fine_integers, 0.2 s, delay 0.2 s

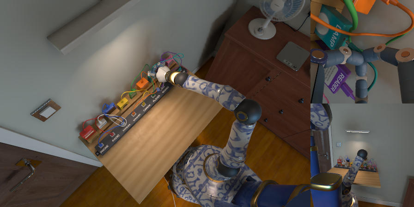R 692 -129 126, 83 0 -56, 56 1 83, 0, tips 0 -6 130, 9 3 134, -8 3 134. Base. Camera 276 297 1052, 26 -29 -92, -73 -68 0
69162,-12850,12570,16293,16399,8583,0,0,-629,13045,860,272,13416,-800,285,13444,0,0,0

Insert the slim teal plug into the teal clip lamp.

69724,-13274,11827,16315,16391,8578,2095,0,989,11698,-1834,-1036,10315,2056,-1221,10287,-11,8,0
